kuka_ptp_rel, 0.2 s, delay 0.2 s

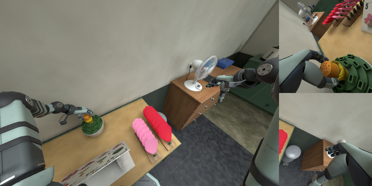R joints 161 -16 -55 114 -55 -20 -4, 454 -330 521, 0 0 -100, 100 0 0, 81, tips 13 -10 103, 18 89 104, 3 90 105, -11 90 102. L joints 116 37 -24 77 -51 -27 -69, 486 407 210, 0 0 -100, -59 81 0, 50, tips 12 -8 105, 20 -71 106, 5 -71 106, -8 -34 55. Torso joints 839. Base. Camera 136 5 825, 71 2 -71, 3 -100 0

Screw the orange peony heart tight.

L: PTP_REL {A1 -0.16, A2 0.56, A3 0.31, A4 -0.22, A5 -0.41, A6 -0.02, A7 -0.17}
L: GRIP(46.3)
L: SET_thumb({thumb_x -0.2, thumb_y -3.7, thumb_z -0.1})
L: SET_index({index_x 0.0, index_y 2.8, index_z 0.0})
L: SET_middle({middle_x -0.2, middle_y 4.5, middle_z 0.0})
